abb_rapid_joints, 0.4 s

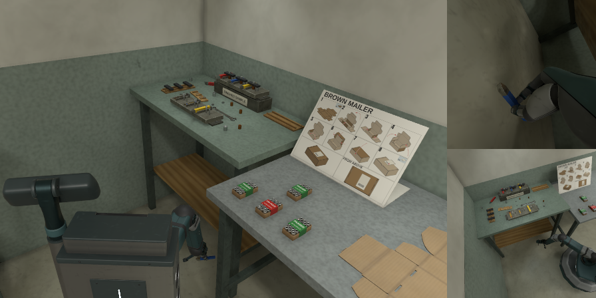R joints 17 73 88 -25 -31, 651 -183 63, 8 -35 -93, 99 13 4, 0, tips 15 36 124, 16 57 126, 7 45 63. Torso joints 36. Base. Camera -716 -226 1536, 87 -2 -50, 1 -100 4
MoveAbsJ [16.8,72.9,88.4,-25.0,-30.9], vmax, fine, tool0;
g_MoveTo 0.0;
Set_thumb [15.0,36.0,124.1];
Set_index [16.2,57.2,125.7];
Set_middle [6.6,44.8,62.8];
Set_torso [35.6];
Set_base [0.0,0.0,0.0];

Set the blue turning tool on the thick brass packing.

MoveAbsJ [15.2,63.7,104.5,-31.5,-31.1], vmax, fine, tool0;
Set_thumb [17.0,52.7,118.2];
Set_index [18.9,40.2,119.2];
Set_middle [6.5,44.9,62.7];
